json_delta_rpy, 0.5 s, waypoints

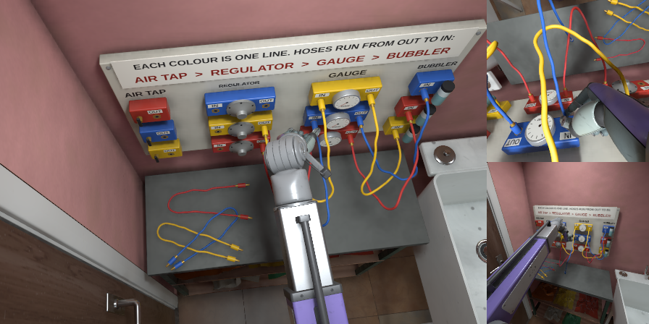R 755 -158 343, 58 -77 -26, 4 34 -94, 0, tips 17 46 122, 16 62 122, 6 36 75, -8 29 64, -17 31 56. Base. Camera 328 128 1277, 38 -9 -92, -24 -97 0

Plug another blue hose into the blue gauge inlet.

{"arm": {"position": {"x": 0.0, "y": 1.2, "z": 0.1}, "rotation": {"roll": -0.2, "pitch": -0.5, "yaw": 0.2}, "thumb": {"thumb_x": 2.5, "thumb_y": 25.8, "thumb_z": -14.5}, "index": {"index_x": 4.9, "index_y": -26.7, "index_z": -10.0}, "middle": {"middle_x": 0.9, "middle_y": -2.0, "middle_z": -3.8}, "ring": {"ring_x": -0.2, "ring_y": 0.3, "ring_z": -1.1}, "little": {"little_x": 0.7, "little_y": -0.5, "little_z": 1.5}}, "base": {"forward": 0.2, "left": 0.0, "turn_left": 0.0}}
